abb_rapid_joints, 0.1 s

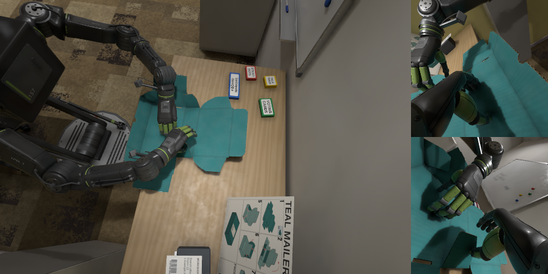R joints 65 17 -39 54 94 -59 -79, 680 -57 873, 46 35 -82, 6 91 42, 49, tips 14 11 125, 21 75 125, 4 75 125, -12 76 122, -28 78 109. L joints 71 19 -63 68 86 -71 -37, 567 17 817, 0 0 -100, -22 98 -1, 69, tips 15 -3 124, 21 -88 125, 4 -86 125, -13 -90 121, -27 -90 109. Torso joints 294. Base. Camera 792 -352 1689, -5 37 -93, 97 22 4
T_ROB_R: MoveAbsJ [64.5,17.5,-39.4,53.8,93.9,-58.6,-79.1], vmax, fine, tool0;
T_ROB_R: g_MoveTo 49.0;
T_ROB_R: Set_thumb [14.0,11.1,124.6];
T_ROB_R: Set_index [20.7,74.9,125.4];
T_ROB_R: Set_middle [4.2,75.4,125.3];
T_ROB_R: Set_ring [-12.3,75.8,121.8];
T_ROB_R: Set_little [-27.6,77.8,109.2];
T_ROB_L: MoveAbsJ [70.9,18.5,-62.6,67.7,86.4,-70.9,-36.6], vmax, fine, tool0;
T_ROB_L: g_MoveTo 69.1;
T_ROB_L: Set_thumb [15.5,-3.0,124.2];
T_ROB_L: Set_index [21.2,-88.2,125.1];
T_ROB_L: Set_middle [4.0,-86.0,124.5];
T_ROB_L: Set_ring [-12.7,-90.1,121.3];
T_ROB_L: Set_little [-27.3,-89.9,108.9];
Set_torso [293.9];
Set_base [0.0,0.0,0.0];

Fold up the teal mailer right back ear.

T_ROB_R: MoveAbsJ [63.4,20.8,-36.8,56.1,95.5,-59.4,-79.0], vmax, fine, tool0;
T_ROB_R: g_MoveTo 63.9;
T_ROB_R: Set_thumb [15.8,2.7,124.6];
T_ROB_R: Set_index [20.7,81.8,125.4];
T_ROB_R: Set_middle [4.2,81.8,125.3];
T_ROB_R: Set_ring [-12.2,82.0,121.7];
T_ROB_R: Set_little [-27.7,82.8,109.1];
T_ROB_L: MoveAbsJ [69.1,18.7,-63.0,67.1,86.1,-69.6,-37.9], vmax, fine, tool0;
T_ROB_L: g_MoveTo 67.3;
T_ROB_L: Set_thumb [15.4,-5.9,124.8];
T_ROB_L: Set_index [20.3,-88.2,125.2];
T_ROB_L: Set_middle [4.0,-88.9,125.4];
T_ROB_L: Set_ring [-12.7,-90.3,121.3];
T_ROB_L: Set_little [-27.6,-91.4,108.4];
Set_base [0.1,-0.1,0.0];
